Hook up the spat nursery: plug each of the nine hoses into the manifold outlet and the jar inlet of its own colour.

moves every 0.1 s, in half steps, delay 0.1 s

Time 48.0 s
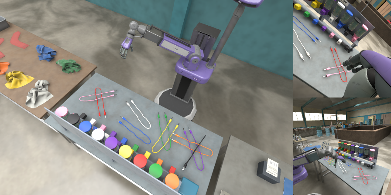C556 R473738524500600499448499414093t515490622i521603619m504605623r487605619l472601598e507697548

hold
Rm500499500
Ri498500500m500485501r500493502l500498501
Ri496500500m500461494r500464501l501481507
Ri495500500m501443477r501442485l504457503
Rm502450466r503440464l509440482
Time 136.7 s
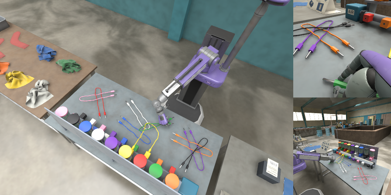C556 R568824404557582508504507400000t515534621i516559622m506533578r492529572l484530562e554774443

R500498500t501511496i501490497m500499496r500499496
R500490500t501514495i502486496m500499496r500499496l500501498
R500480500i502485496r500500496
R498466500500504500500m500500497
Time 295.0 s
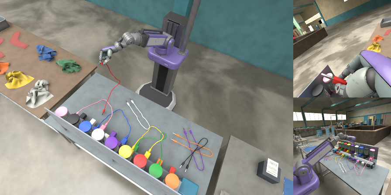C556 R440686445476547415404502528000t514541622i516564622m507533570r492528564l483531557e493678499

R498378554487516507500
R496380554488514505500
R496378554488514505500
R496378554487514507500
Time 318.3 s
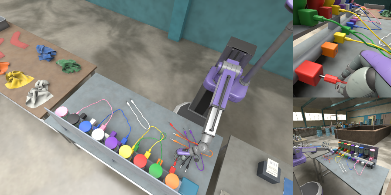C556 R575815322473583452413500550000t515544622i516560622m506537581r492528567l483531559e624768357

R496500480t506534480i506469486m500499496r500500497
R494500477i506468486m500499496r500500497
R494502475t507533480
R494502475500498500500m500499496
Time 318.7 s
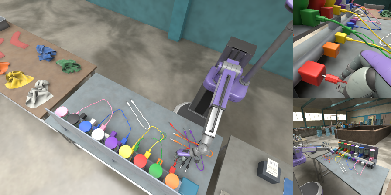C556 R575814320472584453414500550000t513545621i516562622m506538579r492528564l483531557e624768355

R490502473
R486502475
R486500479
R489498483
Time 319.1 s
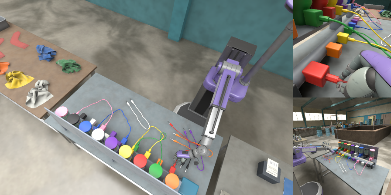C556 R574815318472584453414500551000t512546621i516562622m506538578r492528564l483531557e623768352

R490496479
R490498477
R490498477
hold
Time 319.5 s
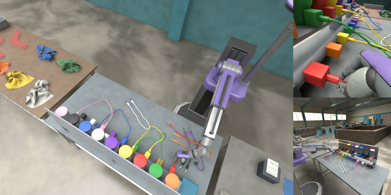C556 R574814318472584454414500551000t512546621i516563622m506538578r492528564l483531557e623768351

hold
R495500492500498500500t508528484i506469488m501499499r499501500l500500502
R493498487498496500500t506511493i503482495m501499500r499501505
R493498493t503490500i500499500m500499504r499503508l500500507
R498496502498494502500t503483501i499505501m500498508r500502510l500501509
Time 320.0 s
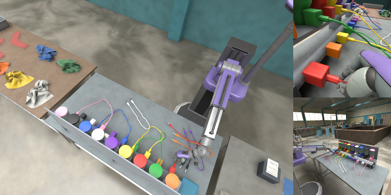C556 R574814318473584454414500551000t512544621i516562622m506538578r492529567l482531558e623767351

R503488512t503482501i499506501m500499508r500501507
R508478525t501488501i499505501r500501503
R509458537500502500500t501496500i500502500r500501503l500501505
R504440543500506500500t500501500i500499500
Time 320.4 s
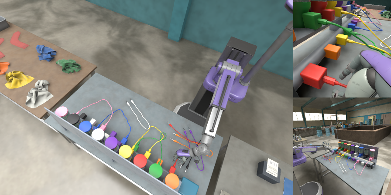C556 R574812321473584453413500549010t515527622i515568623m506536587r492531575l482531566e623765355

R494422550500514498500i500499500l500501502
R481414557500520498500l500501502
R468412566502528498500
R460418575502534496500
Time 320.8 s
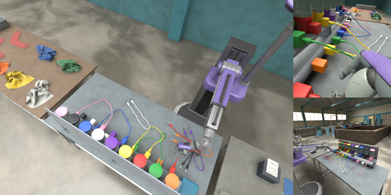C556 R573796331469584456419501558009t515528622i515567623m506536587r492532578l482532570e623753361

R451442584502542496500
R444466592502546496500
R437494601502550494500
R433510607502552494500
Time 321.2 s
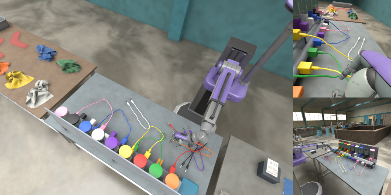C556 R563786348461586467438502578009t515528622i515567623m506536587r492532578l482533570e616742366

R431520609502554494500
R431522609500556494500
R431524611500556494500
R431524609500554494500
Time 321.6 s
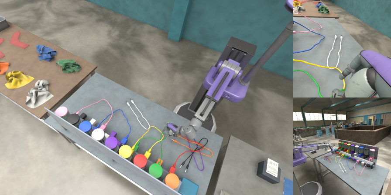C556 R550790370456588482470504595009t515528622i515567623m506536587r492532578l482533570e601743372

R431524611500554494500
R433522609499554494500
R431522611499556494500
R431522609499554494500
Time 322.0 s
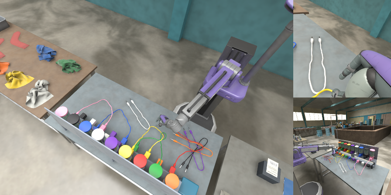C556 R536795392456590498507506600009t515528622i515567623m506536587r492532578l482533570e581746381

R431524609499554494500
R433524607497552494500
R435522601496548496500
R442520592496544496500
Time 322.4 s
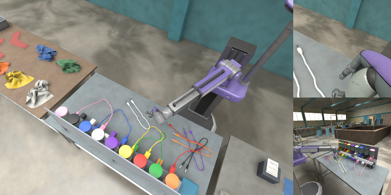C556 R523800414462592511542507590009t515528622i515567623m506536587r492532578l482533570e557749394

R458514569498532498500
R474508544498522500500
R488502521500510500500
hold
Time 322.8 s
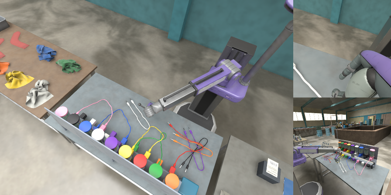C556 R516803427466593517560508579009t515528622i515567623m506536587r492532578l482533570e541751405

hold
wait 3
R504498500
hold
hold
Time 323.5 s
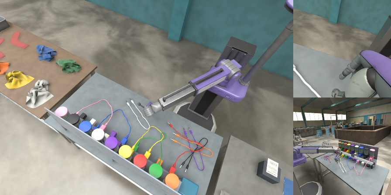C556 R516803427466593517560507579009t515528622i515567623m506536587r492532578l482533570e540752406

hold
hold
B499506500
B499517500
B498529500
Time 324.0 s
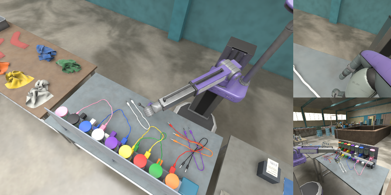C556 R517803426466593517560507579009t515528622i515567623m506536587r492532578l482533570e541752405

B497540499
B496549499
R502498500 B496557499
B496562499
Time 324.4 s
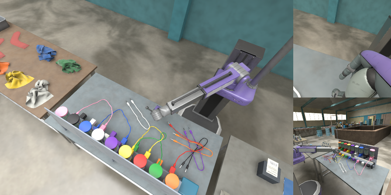C556 R533803418466593517561507579009t515528622i515567623m506536587r492532578l482533570e556752398

B496564499
B496565499
B496564499
B496560499
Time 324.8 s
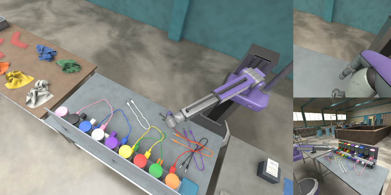C556 R558803405466593517561507579009t515528622i515567623m506536587r492532578l482533570e579752386

B496555499
B496546499
B497535500
B498525500
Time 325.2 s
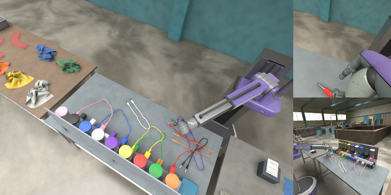C556 R577803395466592518561507579009t515528622i515567623m506536587r492532578l482533570e600752375

B499513500
hold
hold
hold
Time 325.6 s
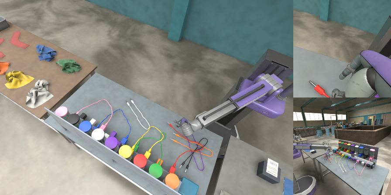C556 R581803393466593517561507579009t515528622i515567623m506536587r492532578l482533570e606752372

hold
R502500500
R498508504502500502500
R491520509
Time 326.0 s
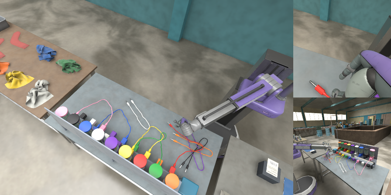C556 R581803393466592517561507579009t515528622i515567623m506536587r492532578l482533570e606752372

R483540515503500506500
R476556518505498508500
R474566520507498511500
R476566520507498509500
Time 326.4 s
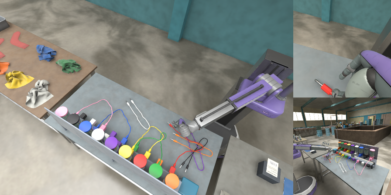C556 R577812396462590520560507580009t515528622i515567623m506536587r492532578l482533570e604759373

R483558517505500506500
R487544511
R494530505
R498516504
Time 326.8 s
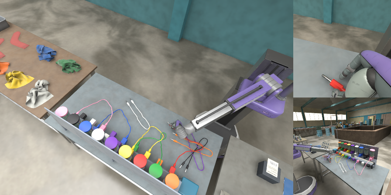C556 R573823399459588523560507580009t515528622i515567623m506536587r492532578l482533570e602771374

hold
hold
hold
R502500500500500502500t500503500i501496499
R502500500502500502500t500505500i501495499
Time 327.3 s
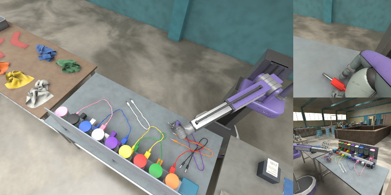C556 R573824400459588523560507580008t515528622i515567623m506536587r492532578l482533570e602773374

R500500500i500497500
R500500502500500500500t500505500i500502500
Rt500504500i500502500
Rt499504500i500499500
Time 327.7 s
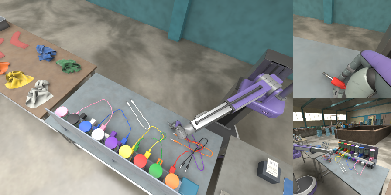C556 R573824399458588524560507580002t516533622i516563622m506536587r492532578l482533570e602773374

Rt500505500i500499500
Rt499505500i499500500
R500500500t500506498i500499500
Rt501513494i502489497m500499496r500499496l501499497
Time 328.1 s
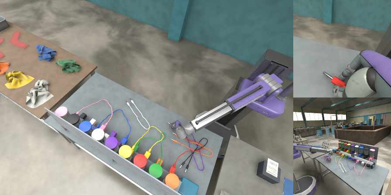C556 R573824399458588524560507580000t516536623i515564623m506536587r492532578l482533570e602773374

Rt502521490i504479494m500498496l501499496
Rt501517492m500498496r500499496l502499496
R502498502500500502500t501509496i501488497m500498496r500499496l502499496
R502498502t501505498i499492498m500498496r500499496l501500496
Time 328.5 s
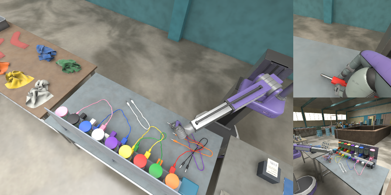C556 R573825399458588524560507580000t515539621i518563623m506535583r492531575l483531566e602773374

Rt501506498m500499496r500499496l501499496
Rm500499496r500499496l501499496
Rt502508497m500499496r500499496l501500496
R500494500t503513495i502488497m500499496r500499496
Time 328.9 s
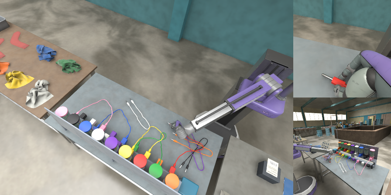C556 R573825400458587524560507580000t515537621i516563622m506533578r492529570l484530561e602773374

R500486500t503514494i502486496m500499496r500499496
R502470500500498500500m500499496r500500496l500500498
R504448498500494500500m500500496
R505424492500484500500r500500497
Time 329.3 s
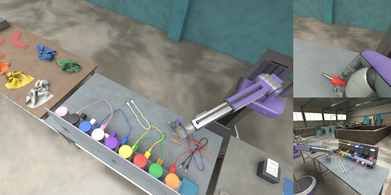C556 R573821399458588523559507580000t516538621i516563622m507532573r492529566l484531557e602771374

R509404487502472498500t502513495m500500497r499500497
R514392475502458498500
R521386464502448498500t502515494i502484496
R526390450502440498500t502519492i503480494
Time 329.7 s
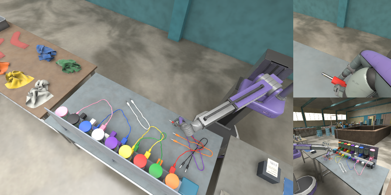C556 R575802395455588514540506591000t516538621i516563622m507532570r492529564l483531556e610756373

R529398438502434496500t503522490i504476492
R532418428502430496500t504525487i505473490
R537436421502426498500t505528485i506470488
R539460415502426498500t505531482i506467485
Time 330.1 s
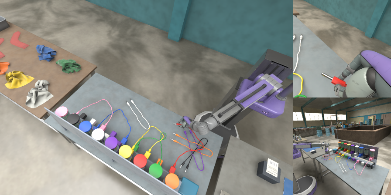C556 R581783382455589495496504600000t515538621i516562622m507532570r492529564l483531556e627739370

R540476409504424498500
R540490405504424500500
R542496401502424500500
R543500399502428500500
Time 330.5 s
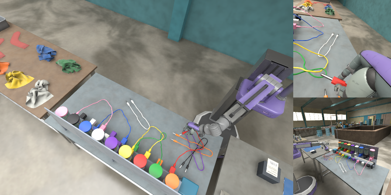C556 R589779362464590476447501585000t515539621i517562622m507532570r492529564l483531556e643734368

R545502395502434500500
R543502397500446500500
R542500401500460500500
R535500417500474500500t507530483i505467485
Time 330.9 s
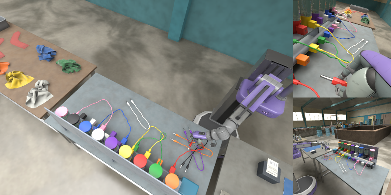C556 R597779341476591465417500556000t514539621i517562622m507532570r492529564l483531556e652734364

R525500440500486498500
R515500465498492498500t508527485i505470487
Rt507520491i503479493r500500498
Rt505512495i501487496l500501500
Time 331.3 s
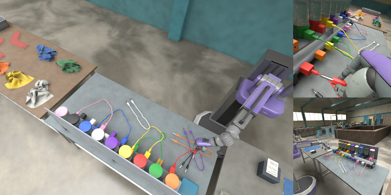C556 R602779330480591463412500547000t515539621i516562622m507532570r492529564l483531556e656734356

hold
Ri500486496
Rl501500501
hold
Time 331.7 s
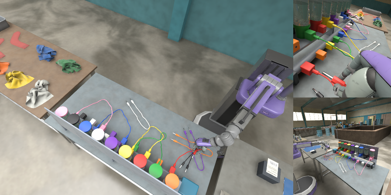C556 R602779330480591463412500547000t517538621i516563622m507532570r492528563l483531556e656734356

hold
R498498502
Rt501512495
hold
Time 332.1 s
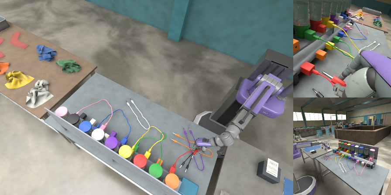C556 R602779330480591463412500547000t517538621i516563622m507532570r492529564l483531556e656734356

hold
hold
B500499500
B500494500
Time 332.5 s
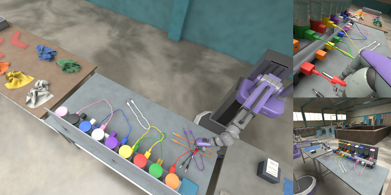C556 R602779330480591463412500547000t517538621i516563622m507532570r492529564l483531556e656734356

B501483500
B501471500
B502459500
B502450500
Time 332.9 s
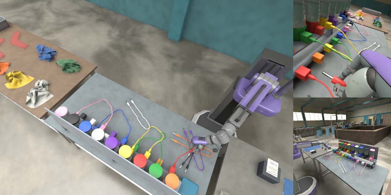C556 R594779334480591463412500547000t517538621i516563622m507532570r492529564l483531556e649734360

R500500502 B503442500
Rt500512496 B503439499
B503435499
B503435500
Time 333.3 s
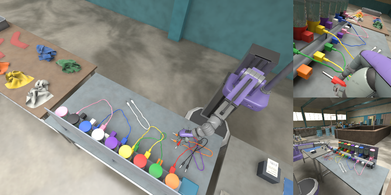C556 R572779347480591463412500547000t516538621i516562622m507532570r492529563l483531556e629734371

B503437500
B502443500
B502451500
B502459500
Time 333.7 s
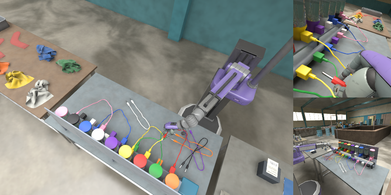C556 R549780360480591463412500547000t516537622i516562622m507532570r492529564l483531556e605734385

B501470500
B500482500
hold
hold
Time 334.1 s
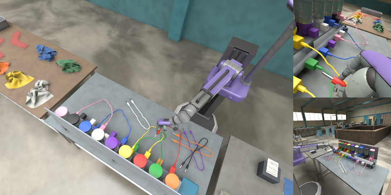C556 R539780366480591463412500547000t516537622i516562622m507532570r492529564l483531556e594734392

hold
hold
R495500492
R488502479
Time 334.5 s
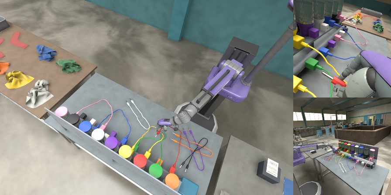C556 R540779365480591463412500547000t516537622i516562622m507532570r492529563l483531556e594734392

R475506458
R465510441
R456514424
R453518418t502515494i503483495
